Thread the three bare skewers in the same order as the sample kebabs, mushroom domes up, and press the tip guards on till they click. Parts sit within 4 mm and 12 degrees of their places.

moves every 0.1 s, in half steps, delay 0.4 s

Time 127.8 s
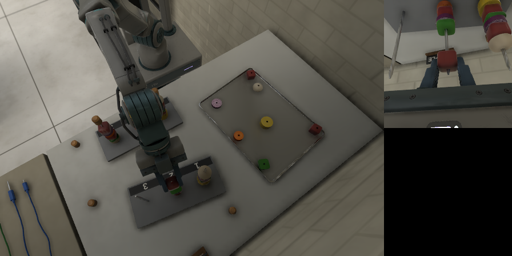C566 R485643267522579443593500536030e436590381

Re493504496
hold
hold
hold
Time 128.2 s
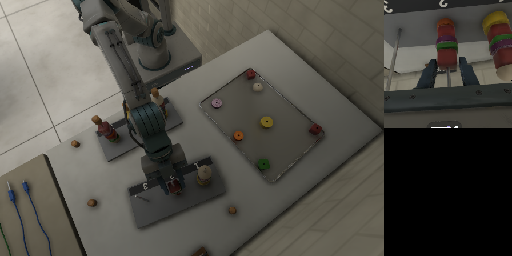C566 R485657267522579443593500536048e436591379

R498482503
R497462505
R496434507
R500414509
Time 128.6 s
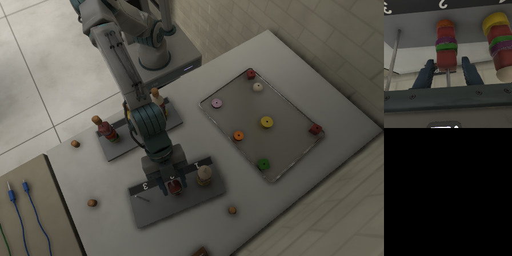C566 R485657267522579443593500536047e435592379

R510402515
R525406521500500500510
R547428535
R565454552
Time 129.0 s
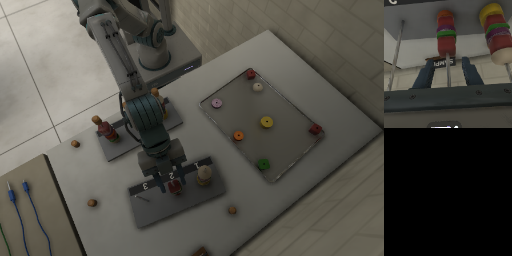C566 R484647268522579444593500536047e435590381

R576484561e529478534
R580506563e528480532
R578524562e529482530
R577530563
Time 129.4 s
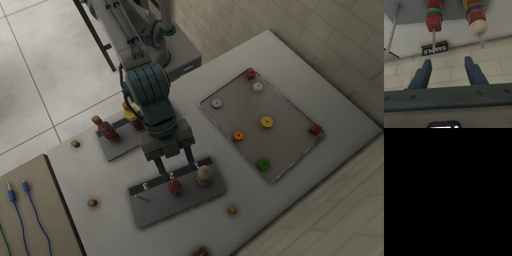C566 R491629275522579443593500536057e439586386

R578536562
R575540558
R574544560
R573544559
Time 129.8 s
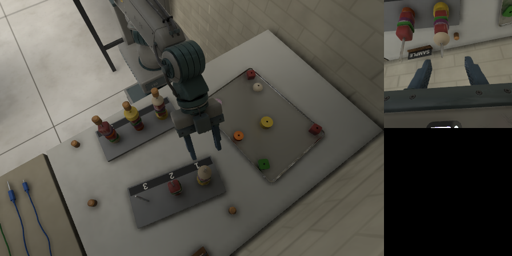C566 R509631288522579443593500536057e446581394

R574544560
R575544558
R574544557e532506495
R574544560e534508492
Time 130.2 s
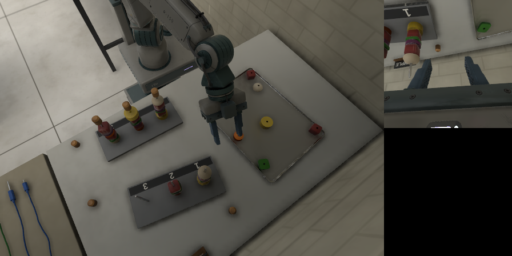C566 R525640301522579443593500536057e453579399

R574542560
R574538560
R575534558
R572528556
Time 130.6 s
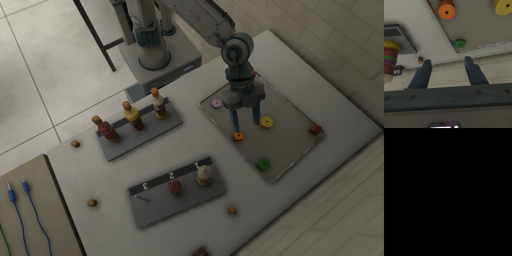C566 R542649313522580443593500536057e460579399

R557518545
R536510529
R516502513
R504500505
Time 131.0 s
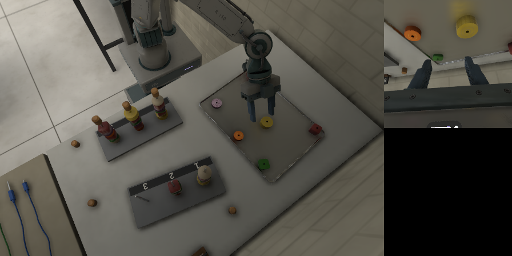C566 R558658326522580444593500536057e470582398

hold
hold
R504514489
R507530479
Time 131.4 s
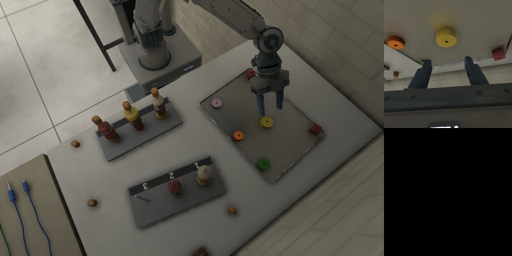C566 R565659332522580443593500536057e475583397

R507554474e517522469
R506568481e520524468
R504560489
R502540497
R497520501
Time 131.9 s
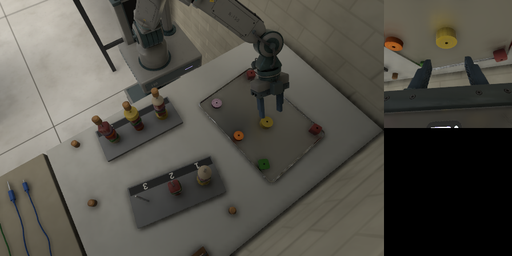C566 R566663329522580444593500536057e477585395

hold
hold
R500498500500500500489
hold
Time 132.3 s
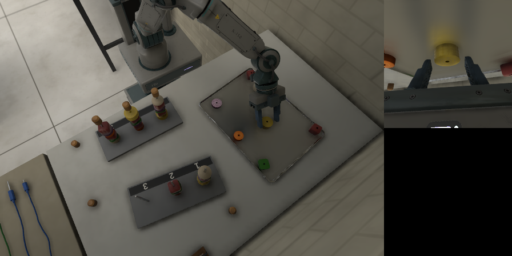C566 R567675327522580444593500536057e480589390

hold
hold
hold
hold
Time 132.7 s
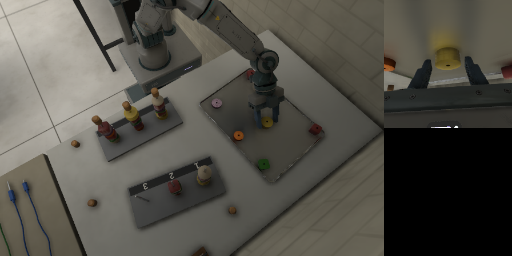C566 R567676327522580444593500536047e481589390

R500500500500500500497
hold
R500500500500500500497
hold
R500490500
R500476500
R490456492
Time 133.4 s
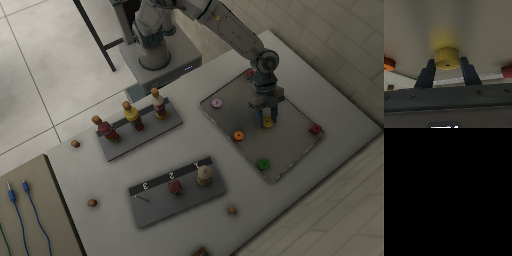C566 R567676327522580444593500536044e481589390

R470440479
R450432466
R439432457
R435438452
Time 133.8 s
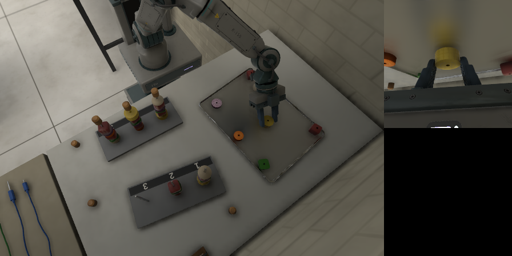C566 R567672327522580444593500537042e480588391

R431444448e450486504
R428448448e451490502
R429448447
R429450447
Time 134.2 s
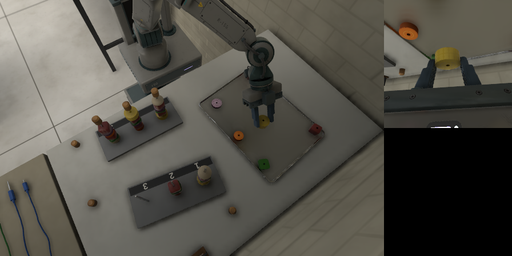C566 R556658319522580444593500536042e471584394

R429452447
R424454447
R424458447
R424460444
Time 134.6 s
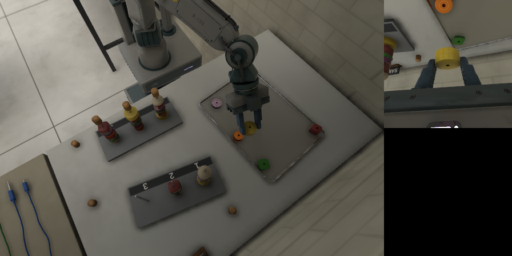C566 R540646308522580444593500537042e461581395

R425462442e464508482
R424466444e463510477
R420470442
R420474442
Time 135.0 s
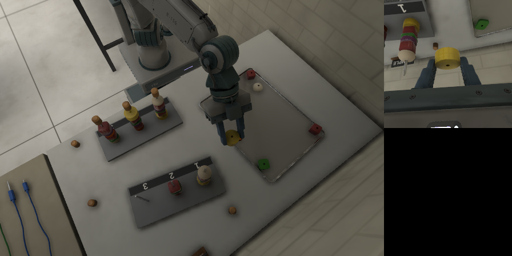C566 R524637296522580444593500537042e454580396

R421478440
R421488440
R421496440
R433502451
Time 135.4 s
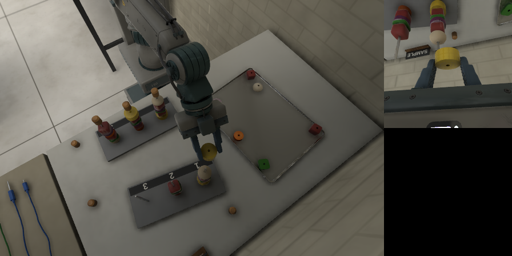C566 R507629284522580444593500537042e446582392

R452506467
R474506481
hold
hold
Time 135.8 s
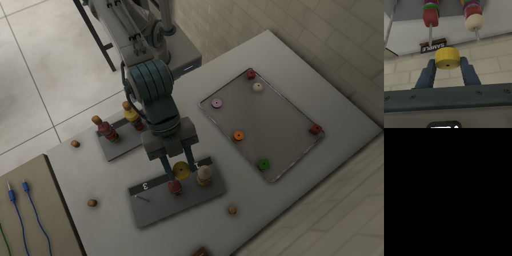C566 R491627273522580444593500537042e440587385

hold
hold
R500510500
R501520498
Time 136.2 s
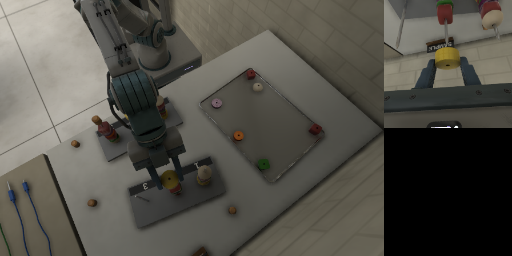C566 R484628268522580444593500536042e437589382

R501524498
R500522500e491504495
R499520502
R498520499
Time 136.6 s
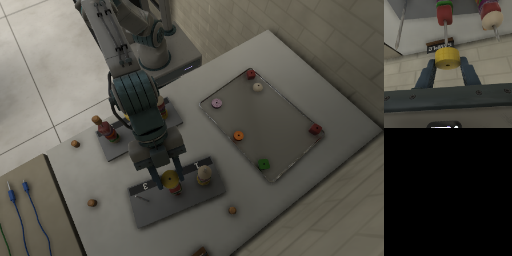C566 R485630268522580443593500536042e437589382

R502526501
R502536501
R500550500
R500558500
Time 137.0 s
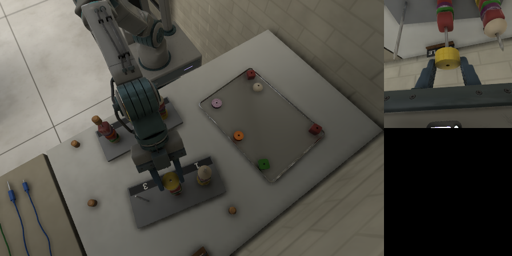C566 R484635268522580443593500536042e436590382

R500548500
R500528500500500500518
R500512500
hold
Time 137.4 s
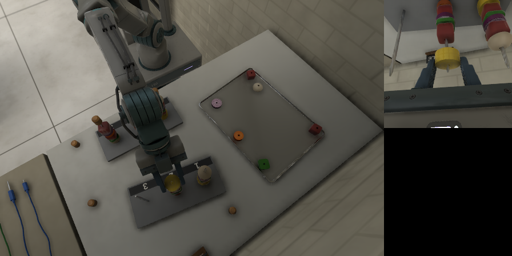C566 R485644268522580443593500536042e435590381

hold
hold
hold
hold
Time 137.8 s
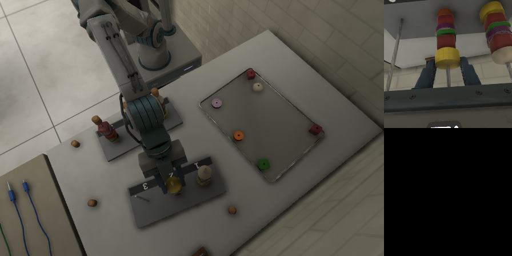C566 R485649267522579443593500536042e435591380

hold
R498486503
R497468510
R501440514
R508420518
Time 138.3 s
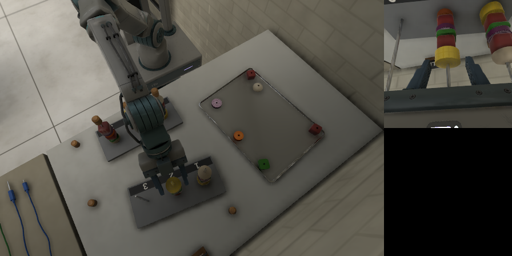C566 R485649267522580443593500536060e435591380

R523418533
R538432551500498500494e513474539
R552458568
R554484576502498501500
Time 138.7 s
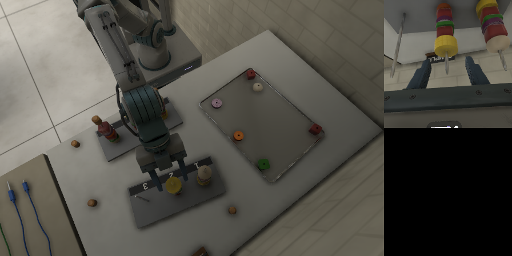C566 R485640270522579443593500536060e435589383

R560502581502496501500
R561512580500496500500
R559520579500496500500
R559526579500496500500
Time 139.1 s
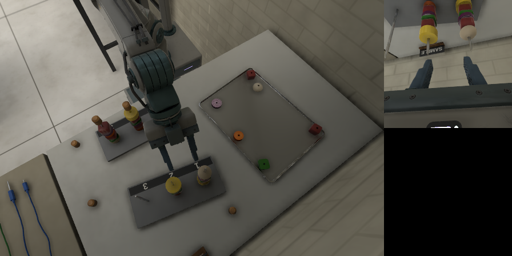C566 R493628281523579444593500537054e439583391

R557530578500496500500
R556532577500494500500
R556532577501494498500
R557534575503496499500
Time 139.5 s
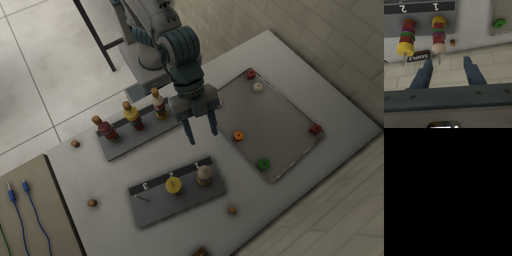C566 R507631299524580444592501540054e445577404

R557536575502496501500
R557536575500494500500
R556536577500494500500
R555536574500494500500
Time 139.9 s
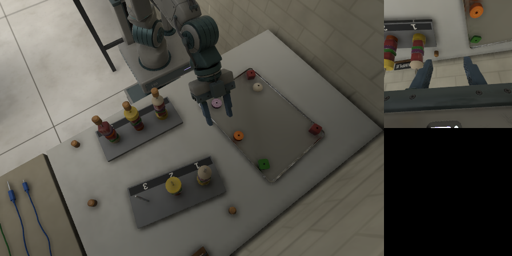C566 R519638315526579445590500543054e450574415

R555536574
R557536575500496500500
R558536576500494500500
R557534575
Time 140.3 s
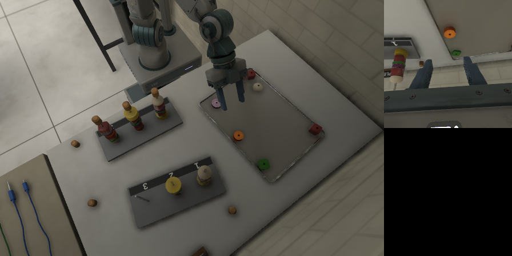C566 R530645330528580446589500546054e455573422

R556532577502496501500e514506476
R558528576500496500500e517508470
R555526574e524508470
R554520571501498498500
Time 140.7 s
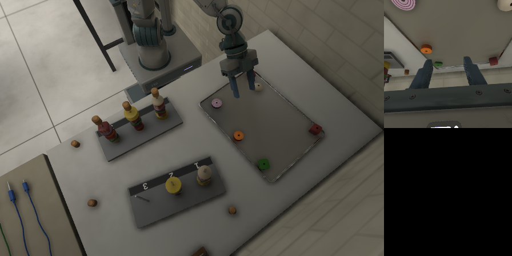C566 R543652346530579447587500549054e457573422

R542512556
R526508535
R512502516
R504500505
